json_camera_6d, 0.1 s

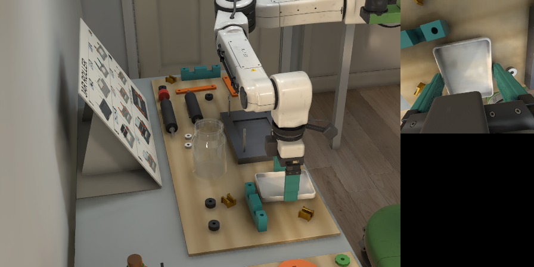R 187 104 1255, 3 84 54, -10 -53 84, 94. Base. Camera 796, -3 -84 -54
{"arm": {"position": [0.187, 0.104, 1.255], "rotation": [-0.994, 0.078, -0.071, -0.102, -0.532, 0.841], "gripper": 0.094}, "base": [0.000, 0.000, 0.000]}

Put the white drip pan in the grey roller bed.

{"arm": {"position": [0.188, 0.105, 1.256], "rotation": [-0.994, 0.078, -0.071, -0.102, -0.531, 0.841], "gripper": 0.080}, "base": [0.000, 0.000, 0.000]}
